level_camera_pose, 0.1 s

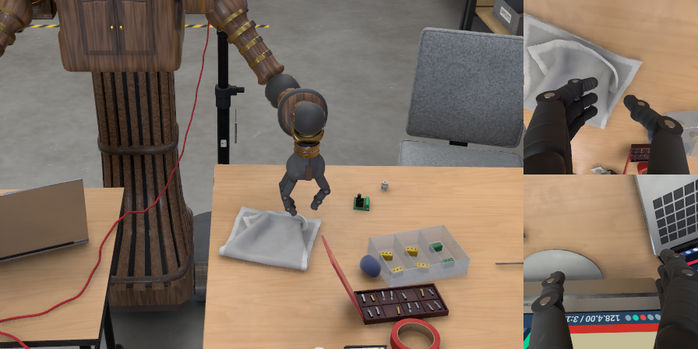R -781 971 1191, 0 100 0, 100 0 7, 126, tips 0 -75 145, 23 74 147, 0 74 147, -23 74 147. L 129 999 1362, 1 100 -5, 100 0 8, 36, tips 0 27 145, 23 -26 147, 0 -26 146, -23 -26 146. Camera 1085, 1 56 83, 100 -3 0
R305743548500600500600500507126t500500500i500500500m500500500r500500500 L532750590501600495600500508036t500500500i500500500m500500500r500500500

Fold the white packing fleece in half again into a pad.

L533752590493600496600507507036
